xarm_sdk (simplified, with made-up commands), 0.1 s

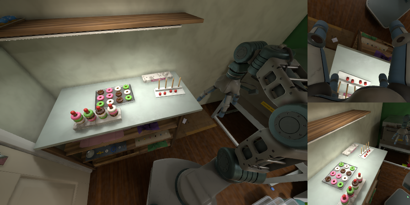R 446 -119 248, 0 0 -100, 0 100 0, 160, tips 0 -93 158, 93 0 158, 0 93 158, -93 0 158. Base. Camera 18 174 667, 66 9 -75, 14 -99 0
arm.set_servo_cartesian([446.0, -119.1, 247.7, -180.0, 0.0, -180.0])
arm.set_gripper_position(850)
arm.move_thumb(0.0, -93.3, 157.6)
arm.move_index(93.1, 0.0, 157.6)
arm.move_middle(0.0, 93.1, 157.6)
arm.move_ring(-93.1, 0.0, 157.6)
base.move(0.0, 0.0, 0.0)

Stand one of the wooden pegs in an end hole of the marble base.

arm.set_servo_cartesian([445.9, -119.1, 247.7, -180.0, 0.0, -180.0])
base.move(0.0, 0.0, 0.2)
